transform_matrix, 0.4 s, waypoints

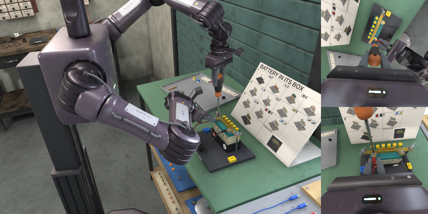R 506 76 136, 76 21 -62, 27 -96 0, 13. L 536 92 303, 0 0 -100, -82 -58 0, 31. Base. Camera 278 -887 814, 1 85 -52, 99 -7 -8
right matrix: 0.595 0.269 0.757 0.506 0.166 -0.963 0.212 0.076 0.786 0.000 -0.618 0.136; gripper: 0.013
left matrix: 0.578 -0.816 0.000 0.536 -0.816 -0.578 0.001 0.092 -0.001 0.000 -1.000 0.303; gripper: 0.031
base: 0.000 0.000 0.000

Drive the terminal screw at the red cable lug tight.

right matrix: 0.595 0.269 0.758 0.506 0.166 -0.963 0.212 0.076 0.787 0.000 -0.617 0.136
left matrix: 0.995 -0.097 -0.004 0.534 -0.097 -0.995 0.001 0.087 -0.004 0.000 -1.000 0.302; gripper: 0.022
